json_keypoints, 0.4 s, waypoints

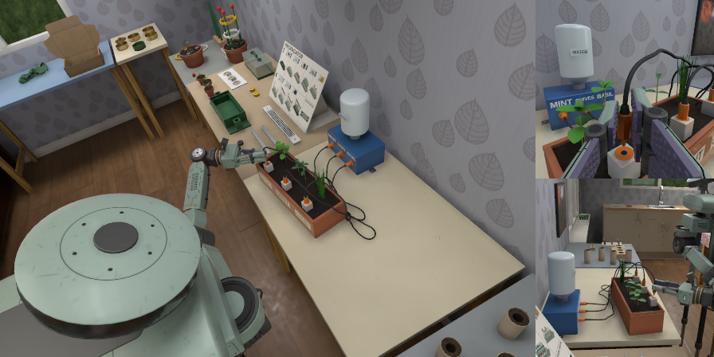R 506 562 177, 86 -51 0, -51 -86 0, 12. Base. Camera 311 -366 1001, 14 69 -71, 90 -39 -20
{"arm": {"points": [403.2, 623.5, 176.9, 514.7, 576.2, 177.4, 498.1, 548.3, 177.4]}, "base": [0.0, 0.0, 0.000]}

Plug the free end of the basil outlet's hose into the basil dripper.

{"arm": {"points": [405.9, 623.2, 156.3, 514.0, 570.1, 157.7, 503.7, 552.9, 158.1]}, "base": [0.1, 0.1, 0.000]}
